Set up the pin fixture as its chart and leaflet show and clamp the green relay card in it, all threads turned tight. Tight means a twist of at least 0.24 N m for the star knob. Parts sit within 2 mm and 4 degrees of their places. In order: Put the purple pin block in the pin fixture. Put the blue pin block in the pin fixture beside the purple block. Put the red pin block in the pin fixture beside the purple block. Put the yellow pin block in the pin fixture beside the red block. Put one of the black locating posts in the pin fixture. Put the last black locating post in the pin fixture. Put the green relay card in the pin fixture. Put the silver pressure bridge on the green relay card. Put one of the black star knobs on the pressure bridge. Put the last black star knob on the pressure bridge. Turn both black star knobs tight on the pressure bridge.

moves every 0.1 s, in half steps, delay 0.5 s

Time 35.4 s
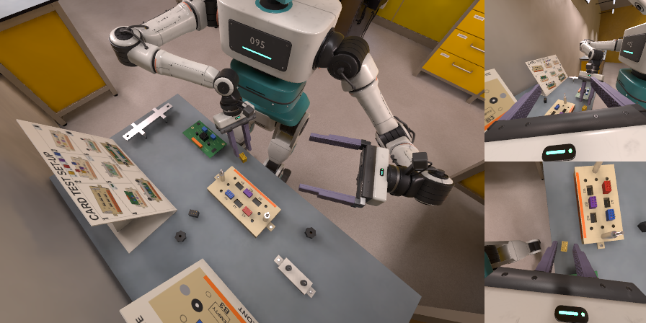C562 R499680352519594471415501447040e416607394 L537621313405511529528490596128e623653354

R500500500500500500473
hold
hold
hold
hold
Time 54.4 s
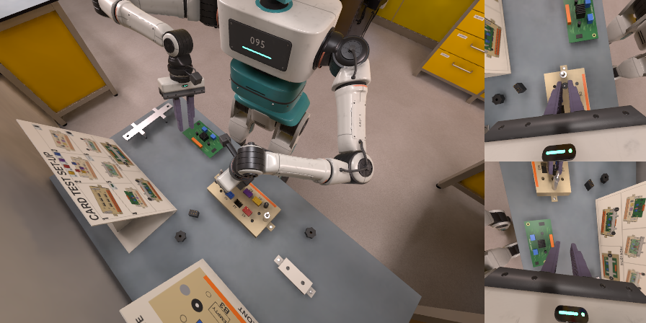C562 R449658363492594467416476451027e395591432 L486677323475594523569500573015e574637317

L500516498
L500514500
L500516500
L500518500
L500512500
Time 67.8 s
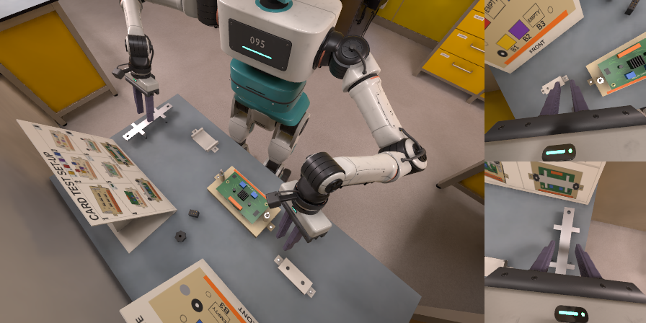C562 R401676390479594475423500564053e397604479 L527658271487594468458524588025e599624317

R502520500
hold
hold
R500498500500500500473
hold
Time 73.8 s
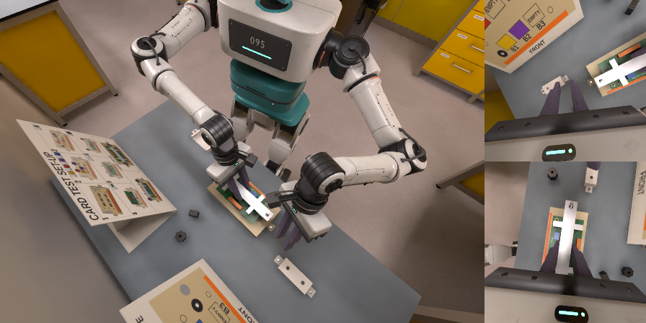C562 R500672309525594477432501427030e434603381 L527658271487594468458524588025e599625317

R498472500 L452512504502496502500
R482458509500504502500 L426522506504494506500
R455454527498508506500 L410526507506492508500
R435458542496510508500 L402528509506492508500
R418470551496514508500 L398526511506492508500
R410482555498516510500 L398526511504492510500
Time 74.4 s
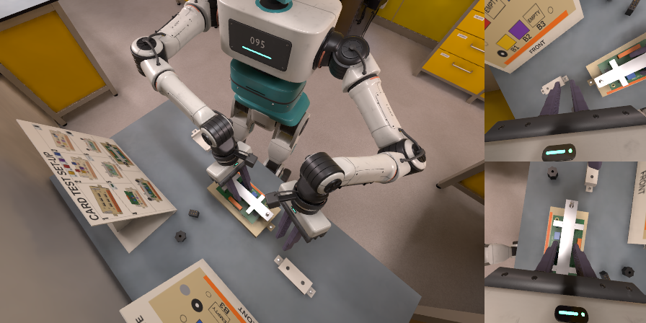C562 R500671309525594477432500427040e434601381 L524659271487594469457523587025e595626316

R408490557498516510500 L400526507504492510500
R408494559498514510500 L402528507504494510500
R406496559500514512500 L400528509504494510500
R408498559500516512500 L400528509504492510500
R408496559500516512500e458482571 L400526509504492510500
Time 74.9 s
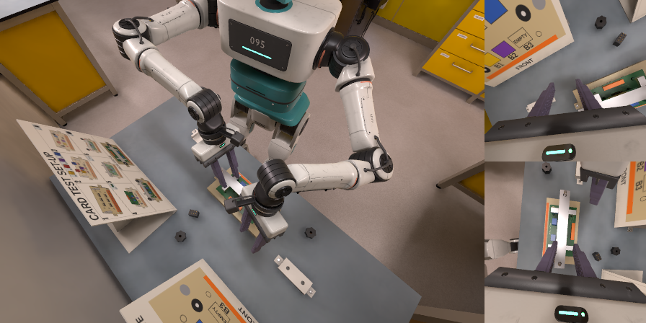C562 R484661319516595472425494434040e418593393 L498666273483595473449515585055e574630314

R410496557500516512500 L404526507504492510500
R416496555500514510500 L410524507502492510500
R431498546500512510500 L424520506502494508500
R447498534500508508500 L442514504502496506500
R469500519502506504500 L464508501
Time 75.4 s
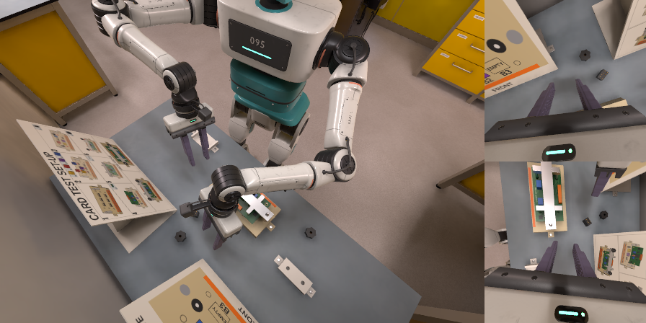C562 R459659335503595468417484446040e403589412 L471674276477594476442506582055e552631317

R488500508
L498502498
L500502498500500502500
hold
L500510500
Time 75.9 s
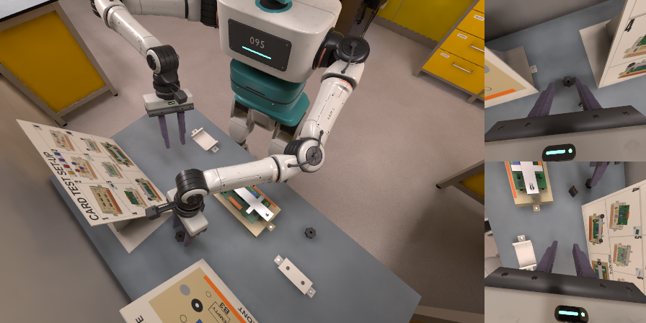C562 R440658348491594467414476456040e397589427 L451679278473594478438500578055e536628322

L500530500
L500542500
L500540500498500502500
L500528500
hold
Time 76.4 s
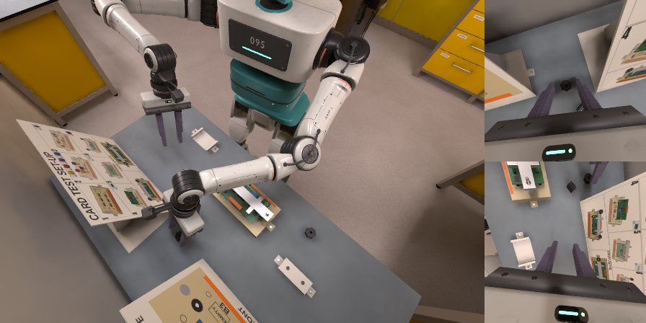C562 R439658348491594468413476456040e397589427 L449680277472593478438500578055e537629322

hold
L500500500502500500474
hold
L500500500500500500500
hold
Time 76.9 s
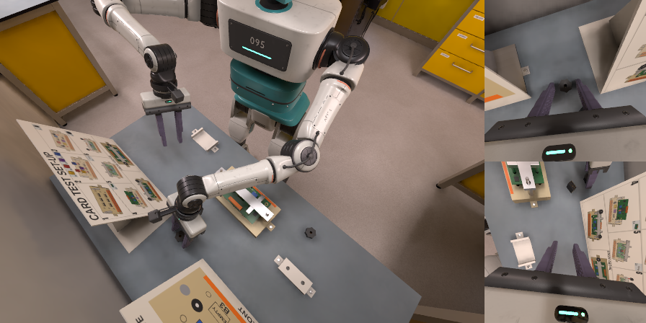C562 R440658348491594468413476456040e397588427 L449688277471593477438500578055e537633323

hold
hold
hold
L500500500500500500495
hold
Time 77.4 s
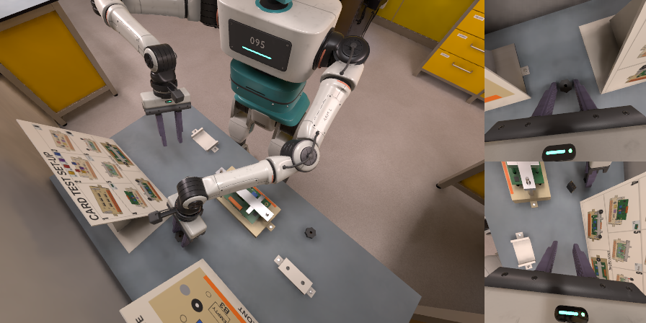C562 R440658348491594468413476456040e397589427 L449688277471593477438500578033e537633323

hold
L502478504
L506454510500502500500
L521440533500508500500e530502487
L538438559500514500500
L550444576500516500500
L551450584502518498500
L553456588504520498500
L553456588502520498500
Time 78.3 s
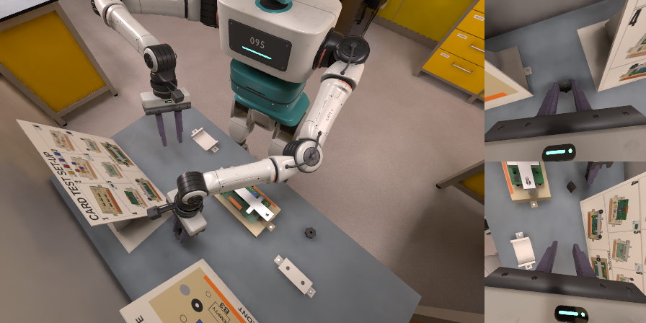C562 R439658348491594468413476456040e397588427 L451680281470593478440500580032e541632321

L555456588502520498500
L555460588502520498500e538486487
L553470584502518498500e545470481
L550480580502518498500e541470483
L538490563504514498500e526486493
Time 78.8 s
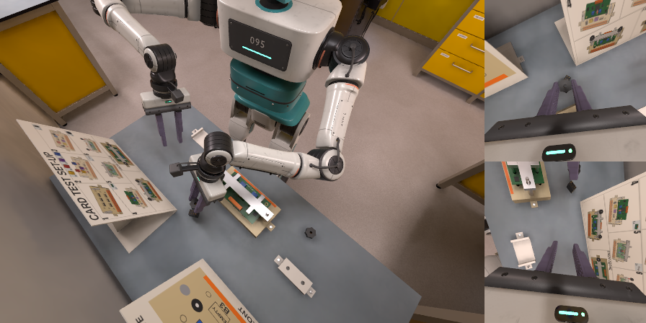C562 R439658348491594468413477456040e397588427 L465666303466592482454500589032e556635317

L527496543504510498500e520486495
L513500522
hold
hold
hold
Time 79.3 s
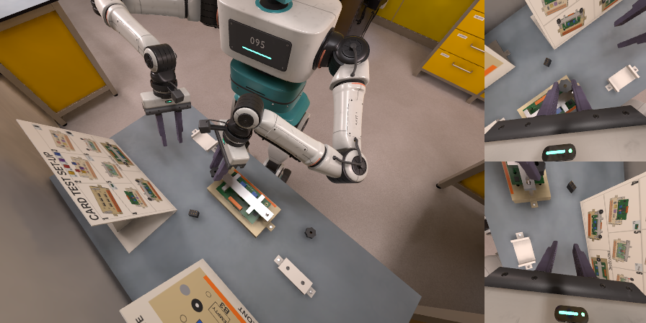C562 R440658348491594468413476456040e397589427 L479659324464593488469500595032e567631314

L498510500
L498518502498500500500
L500520500
L500518500
L500520500
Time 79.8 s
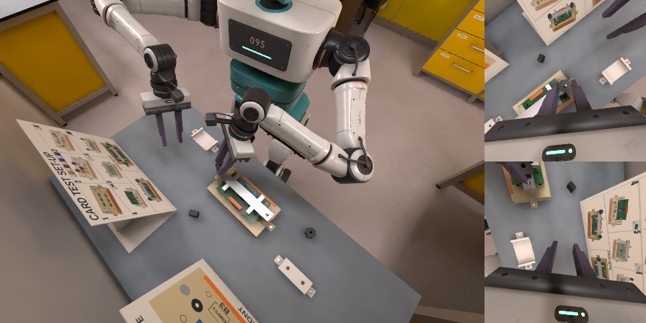C562 R439658348491594468413476456040e397588427 L481659327465593490471499596032e569630314

L500522500
L500514500
hold
L500502502
hold
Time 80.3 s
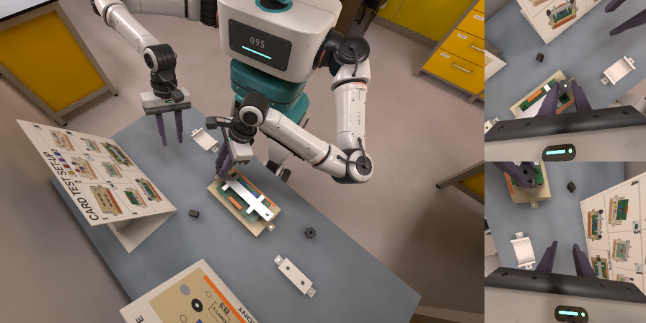C562 R440658348491594468413476456040e397588427 L480664327465593489471500596032e570632314

L500502502500500500510
hold
hold
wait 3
L500498500
L502482498
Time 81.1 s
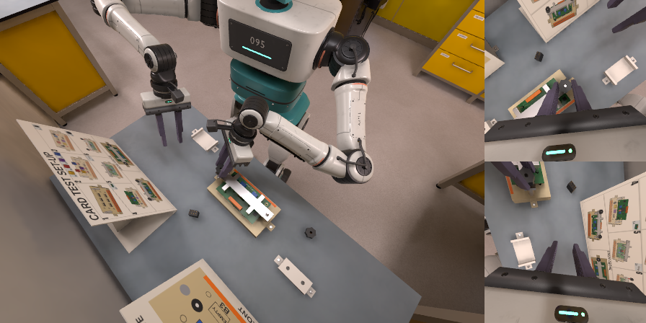C562 R440658348491594468413476456040e397588427 L480665327465593489471500596032e570633315

L506464494500498498513
L531464481502486494500e512470488
L557476464504476492500e540460487
L576494452504468490500e560466492
L584508449504466490500e562480502
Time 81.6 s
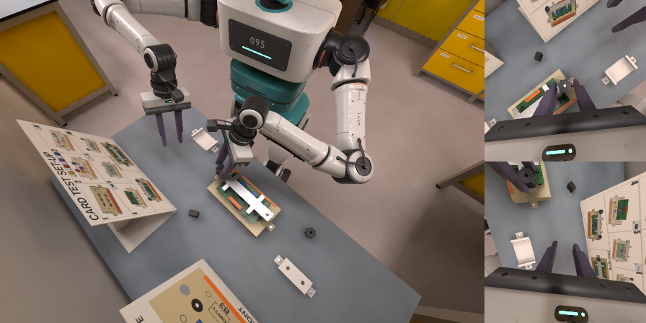C562 R440658348491594468413476456040e397588427 L481665327465593489471500596042e570633315

L586516449506464488500e568478504
L586518451508464488500e570476506
L584516449508464490500
L584518449508466490500
L584520451508466490500
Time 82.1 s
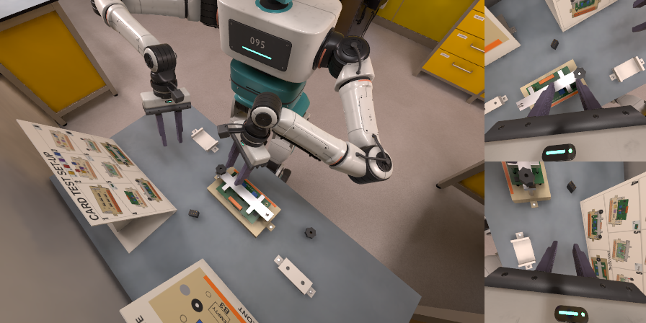C562 R440658348491594468413476456040e397588427 L496660317474595485450500587055e581624313

L584520453508464490500
L584524453508464492500
L584530453510464492500
L584538453510464494500
L582542453510466494500
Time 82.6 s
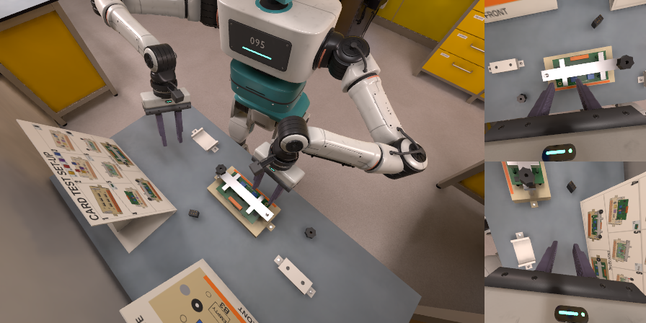C562 R440658348491594468413476456040e397589427 L517664305487598486426499568055e596621315

L577540454510468494500
L569536460508470496500
L553528470506476498500
L537520479504484498500
L518510489
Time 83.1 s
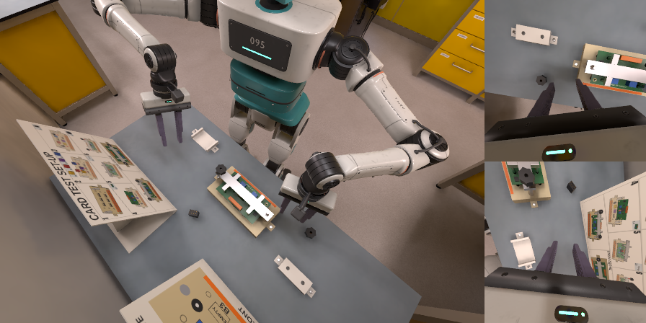C562 R440658348491594468413476456040e397589427 L542674290497600494407500536055e612620322

L506504496
hold
hold
L500520500500498500500
L500538500
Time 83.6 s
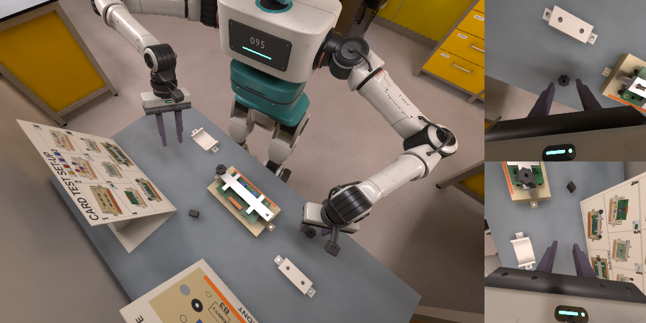C562 R440658348491594468413476456040e397589427 L555680283500600500402500518055e616619325

L498542500
L498534500
L500520498
hold
L500500500
L500500500500500500474
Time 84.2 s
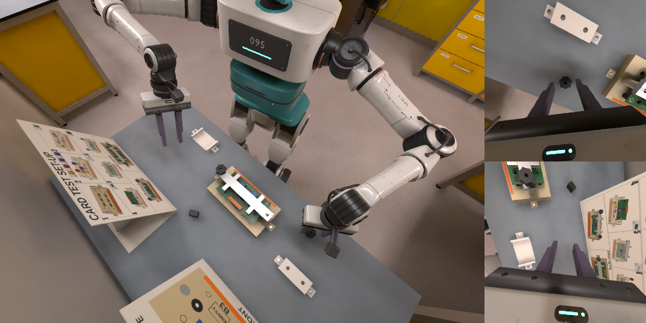C562 R440658348491594468413476456040e397589427 L555686283500600500401500517055e616621326

L500500500
hold
hold
L500498500500500500495
hold
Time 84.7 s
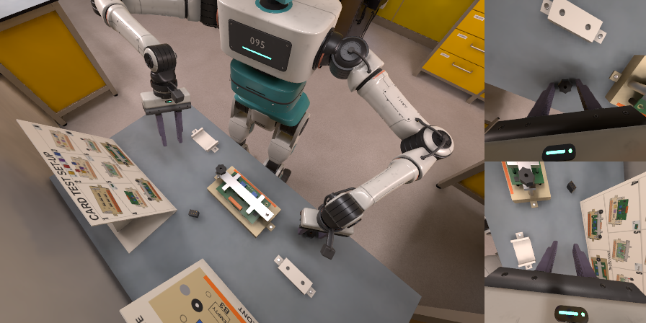C562 R440658348491594468413476456040e397589427 L555689282500600500401500517055e616622326

hold
L500500500
hold
L500498500
L498480500
L492456502500496500500
L472440507500484500500
L450434512500472500500
L439436516500466498500
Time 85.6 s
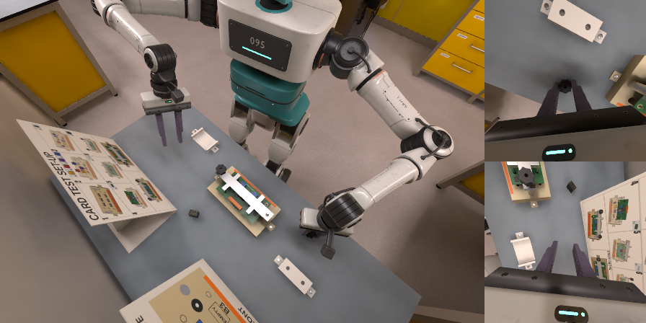C562 R440658348491594468413476456040e397589427 L555689282500600500401500517032e616622326

L437440516500464500500e451492470
L435446518502464500500e449484470
L435450518502464500500e447474470
L435458516500462500500e451470474
L435466516500464500500e455468479
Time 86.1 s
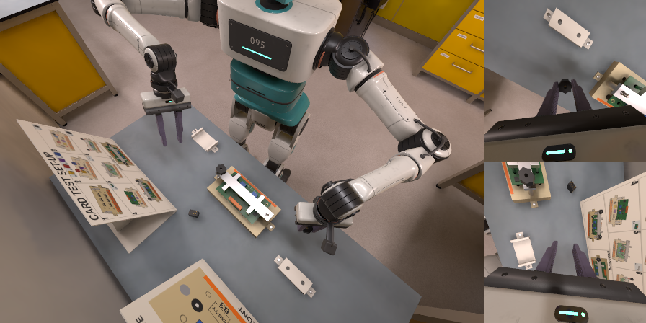C562 R440658348491594468413476456040e397589427 L545674285500600499400500499032e610620321

L441478516500466500500e459472483
L448488514500470502500e464474487
L458494511500476502500e472482491
L472498505500476500500e478484493
L486500504500448500500
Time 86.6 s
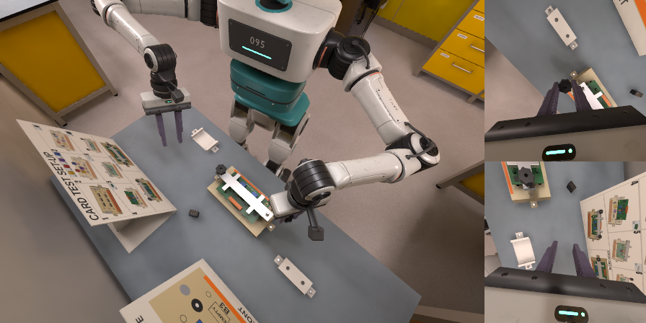C562 R440658348491594468413476456040e397588427 L528661290500600500406500465032e596614314

L496500502500414502500
L500500500500398502500
L502500498500404500500
L500500500500440498500
hold
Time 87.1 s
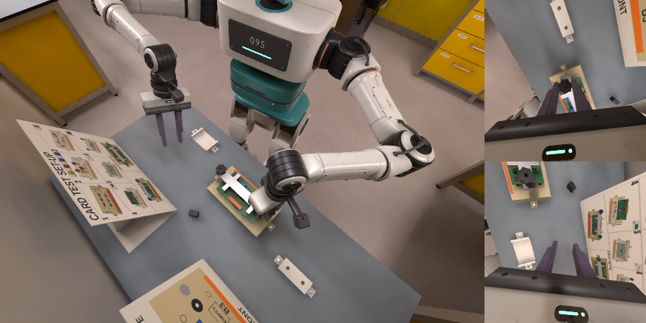C562 R439658348491594468413476456040e397589427 L518659292500600500423500436032e588609311

L500500500500496500500
hold
hold
L500510500
L498520500
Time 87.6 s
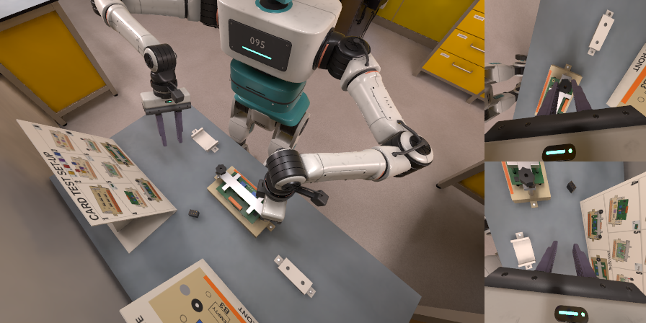C562 R440658348491594468413476456040e397589427 L518660292500600500478500402032e589609311

L498522500
L500518500
L500518500
L500522500
L500514500
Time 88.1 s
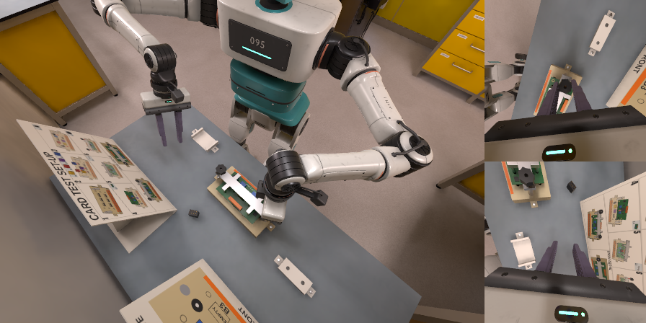C562 R439658348491594468413476456040e397589427 L518661292500600500479500402032e589610312

hold
hold
hold
R504500498500498500508
R528500485506496498500
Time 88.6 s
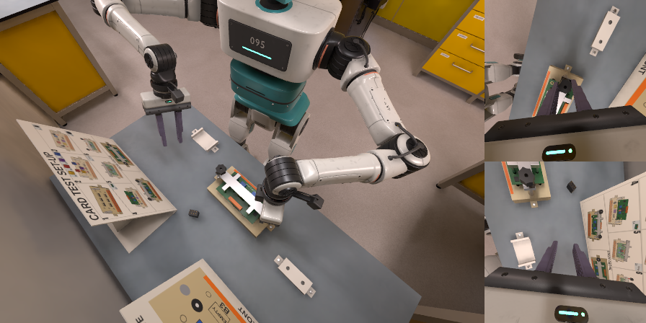C562 R440658348491594468413476456040e397589427 L518666292500600500479500402032e589612312

R557502470514492496500
R579504460518488497500e549484407
R591504455520486497500
R596502453522486497500
R596502453522486495500
R589502455520486495500
R579502460518486497500
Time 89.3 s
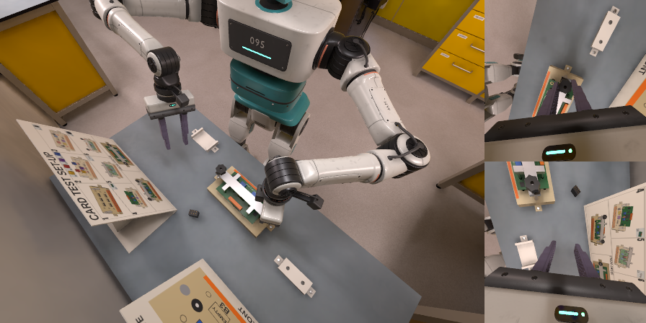C562 R446658345493596472415480452048e400588419 L518666292500600500479500402032e589612312

R563502468512490498500
R543500477508486500500
R520500489504452500500
R506500496500416500500
R498500500498400500500
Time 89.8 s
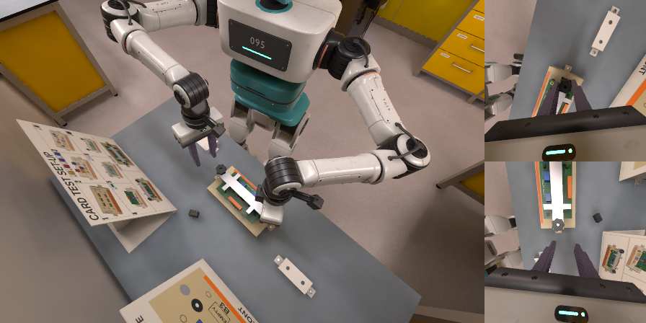C562 R471659332499600493421495439048e421587392 L518666292500600500479500402032e589612312

R498500500500396498500
R500500500500394500500
R500500500500394500500
R500500500500394500500
R498500500500396500500
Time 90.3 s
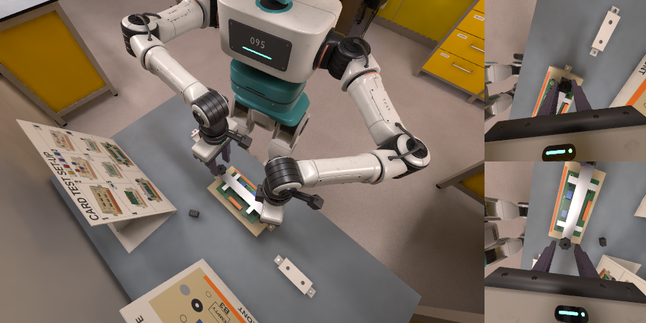C562 R481659327500600500459500409048e432591384 L518666292500600500479500402032e589612312

R500500500500396500500
R500500500500394500500
R500500500500394500500
R500500500500396500500
R500500500500396500500
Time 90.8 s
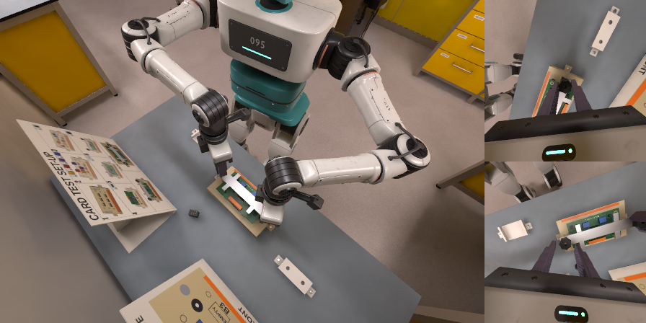C562 R481659327500600500554500416048e432594384 L518666292500600500479500402032e589612312

R500500500500402500500
R500500500500438500500
hold
hold
hold
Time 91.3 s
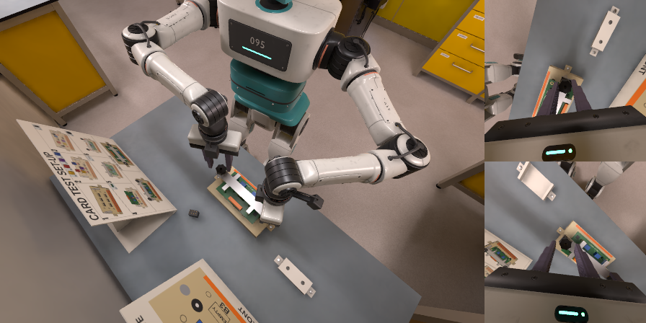C562 R481659327500600500599500490048e431595383 L518666292500600500479500402032e589612312

R500518502e500498500
R500534502e498508500
R500534500
R500528500
R502518500
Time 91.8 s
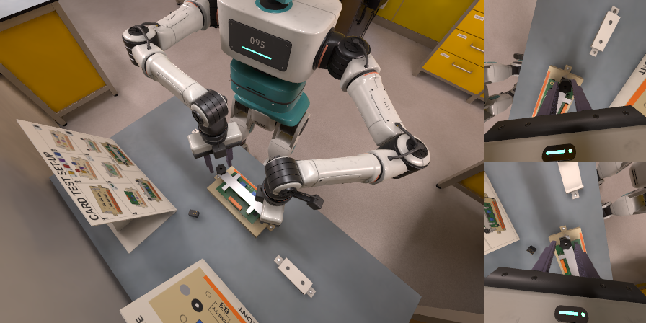C562 R481659327500600500593500536048e431596383 L518666292500600500479500402032e589612312

hold
R500500500
R500498500500500500481
hold
hold
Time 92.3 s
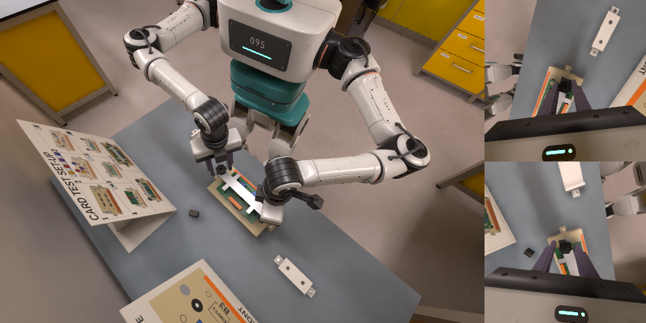C562 R481667327500600500593500536048e431599383 L518666292500600500479500402032e589612312

hold
hold
R500500502
hold
R500500502500500500495
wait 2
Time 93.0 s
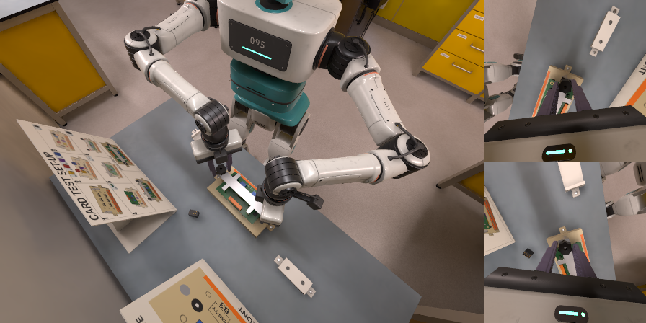C562 R481667327500600500593500536032e431599383 L518666292500600500479500402032e589612312

L500502500500546500500
L500502500500592500500
L500502500500608500500
L500502500500610500500
L500502500500610500500
L500502500500610500500
L498500500500612500500
L498500500500612500500
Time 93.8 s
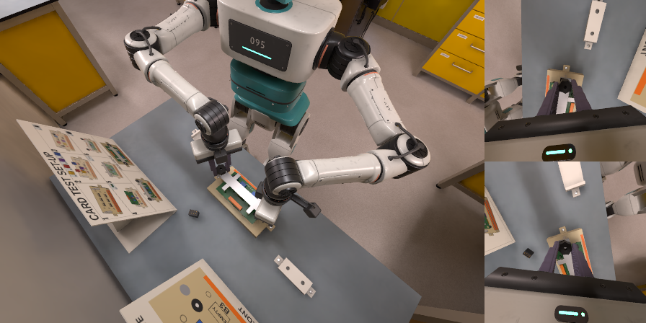C562 R481667327500600500593500536032e431599383 L518666292500600500447500415032e589612312

L498500500500610500500e502492500
L498500500500610500500
L498500500500610500500
L498500500500610500500
L498500500500610500500
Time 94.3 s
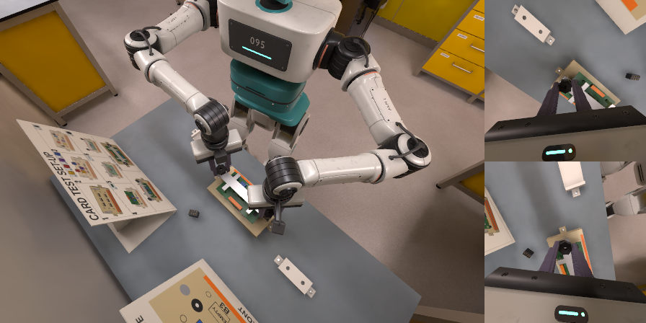C562 R481667327500600500593500536032e431599383 L518667292500600500401500514032e590612312

L498500500500610500500
L498500500500610500500
R500500502500508500500 L498500500500612500500
R500500502500546500500 L498500502500612500500
R500500502500586502500 L498500502500610500500
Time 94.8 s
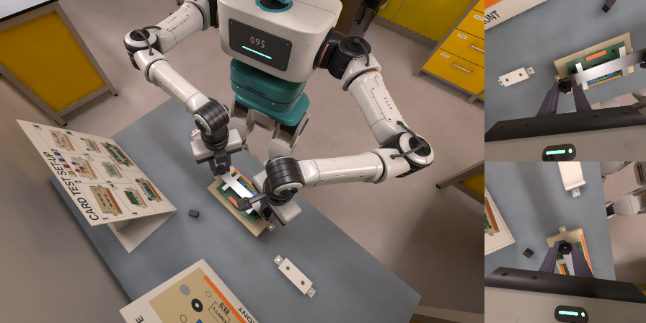C562 R481667327500600500593500536032e431599383 L518667292500600500461500592032e590611312

R500500502500606502500 L498500502500610500500
R500500502500610500500 L498500502500610500500e496490498
R500500502500610500500 L498500502500610500500
R500500502500610500500 L498500502500612500500
R500500502502612500500 L498500502500612500500
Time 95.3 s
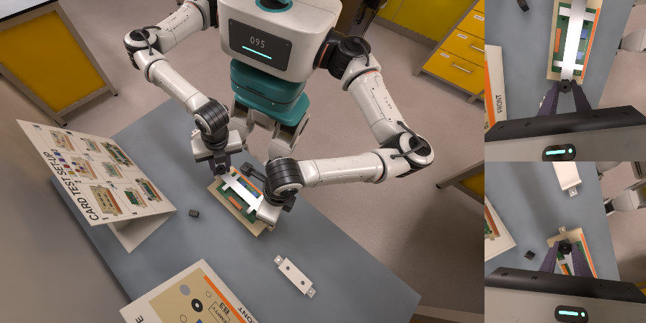C562 R481667327500600500599500513032e431598383 L518667292500600500560500580032e590610312

R500500502502612500500 L498500502500610500500
R500500502500610500500 L498500502500610500500
R500500502502610500500 L498500502500604500511
R500500502502610500500 L500500502500564500500
R500500502500610500500 L500500502500522500500
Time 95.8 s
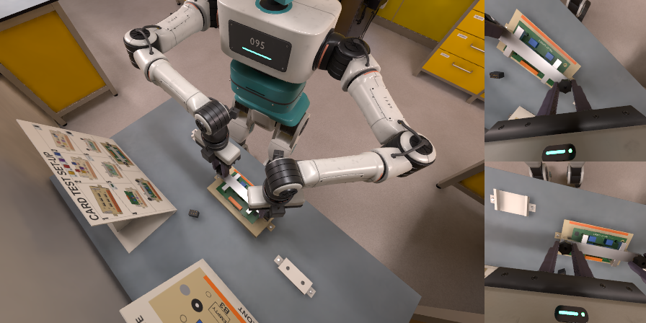C562 R481667327500600500561500421032e431598383 L518667292500600500599500488032e590609312

R500500502500610500500
R500500502502610500500e502488500
R500500502502610500500
R500500502502612500500 L500500500500492500500
R500500502502612500500 L500500500500454500500
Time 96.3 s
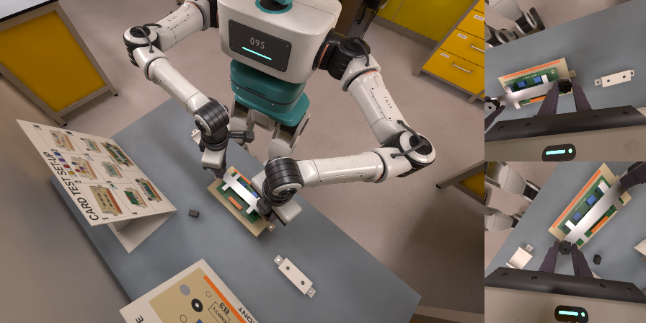C562 R481667327500600500463500407032e431596383 L518667292500600500560500420034e590609312

R500500502500610500500 L500498500500412500500
R500500500500610500500 L500498500500394500500
R500500500502610500500 L500500500500390500500
R500500500500610500500 L500500500500390500500
R500500500500610500500 L500500500500390500500
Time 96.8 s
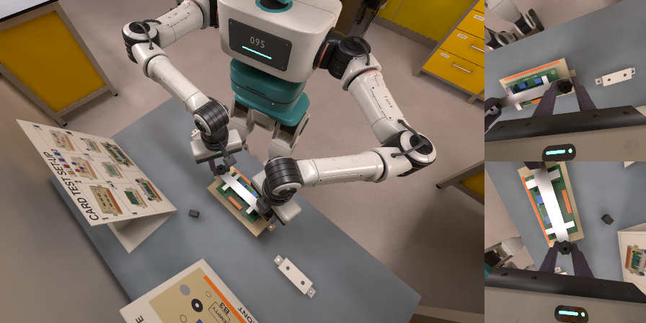C562 R481667327500600500403501476032e432594383 L518667292500600500562500421043e590609312

R500500500500610500500e504482502 L500500500500390500500e500496500
R500500500500610500500 L500500500500390500500
R500500500500612500500 L500500500500390500500
R500500500500604500511 L500500500500390500500
R500500500500564500500 L500500500500390500500
